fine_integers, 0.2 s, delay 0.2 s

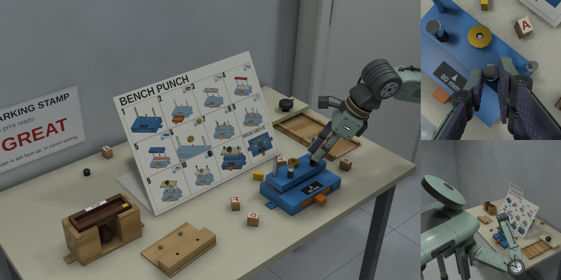R 609 -28 902, 43 18 -88, 41 -91 1, 15. Base. Camera 171 993 1657, 50 -66 -55, -80 -60 -1
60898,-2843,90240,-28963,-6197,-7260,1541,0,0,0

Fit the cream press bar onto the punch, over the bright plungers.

60898,-2843,89740,-28964,-6210,-7266,3041,8,15,0
